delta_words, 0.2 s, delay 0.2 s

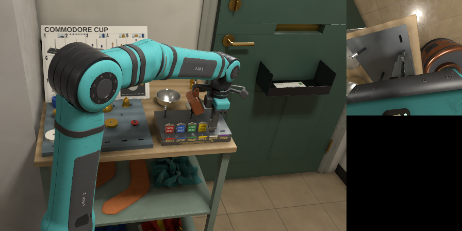R 207 734 1040, 0 100 0, 20 0 -98, 4. Camera 1590, 5 57 82, 100 -8 0

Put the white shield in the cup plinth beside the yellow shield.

R down 13 tipaway 0 close 4
